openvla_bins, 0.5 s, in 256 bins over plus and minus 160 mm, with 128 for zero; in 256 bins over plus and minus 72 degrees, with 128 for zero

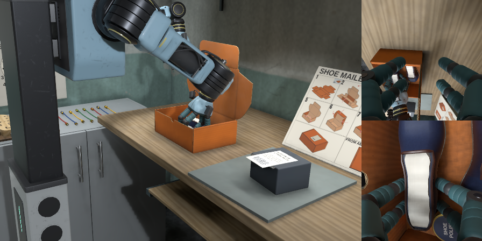R 30 41 1410, -41 87 27, 79 19 59, 33, tips 18 -25 130, 19 25 130, -19 28 131, -19 -25 130. L 5 -225 1642, 11 99 1, 84 -9 54, 44, tips 19 30 131, 19 -30 131, -19 -30 131, -19 30 131. Base. Camera 1376, 1 -95 -31

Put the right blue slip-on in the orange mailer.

128 128 128 128 128 128 127 128 115 129 128 141 129 128 141 129 128 115 129 128 128 128 128 128 128 100 128 128 128 128 128 128 128 128 128 128 128 128 128 128 128
